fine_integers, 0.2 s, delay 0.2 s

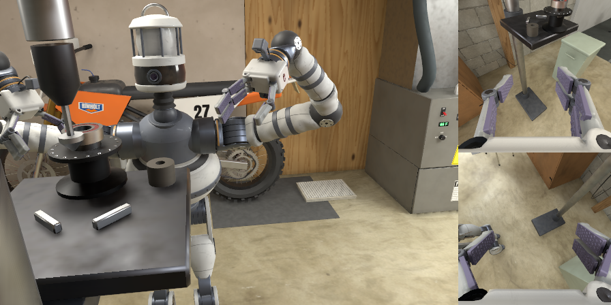R 330 -240 1130, 36 50 -79, 88 -47 11, 120. L 448 183 1216, 69 -55 -47, -62 -79 2, 72. Camera 1133 99 1410, -93 8 -37, 10 99 -3
32971,-24042,112955,-23382,-14664,-8803,11996,44755,18262,121571,22995,-7741,13680,7213

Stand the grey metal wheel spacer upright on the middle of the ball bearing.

32991,-24044,112942,-23366,-14662,-8790,12000,53147,15021,125648,20237,-9155,14342,7215
